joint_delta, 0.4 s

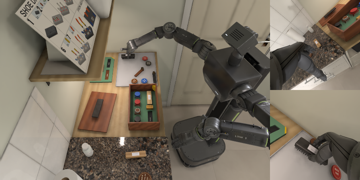R joints 108 62 -130 68 69 -76 118, 529 -603 68, 15 -4 -99, -24 -97 0, 29, tips 13 18 104, 20 59 106, 5 59 105, -8 34 52, -17 33 47. L joints -16 117 17 124 91 -43 36, 468 283 191, 0 0 -100, -97 25 0, 81, tips 13 10 103, 18 -89 104, 3 -90 105, -11 -90 102, -24 -88 86. Torso joints 734. Base. Camera 780 581 1088, -15 -61 -78, -96 28 -3

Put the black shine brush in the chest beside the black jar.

R586466491693496446491485t502521495i499490498m500490497r499500497l500500497 L500500500500500501500500 B500500500
